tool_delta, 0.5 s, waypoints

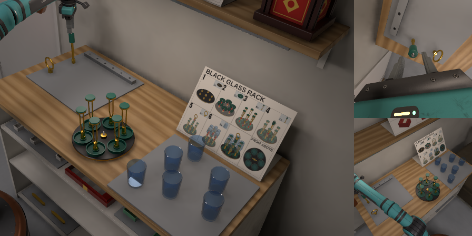R -425 862 1674, 0 100 0, 2 0 -100, 46. Base. Camera 1064, 7 63 77, 99 -11 0

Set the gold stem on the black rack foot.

R501500545 B500500500
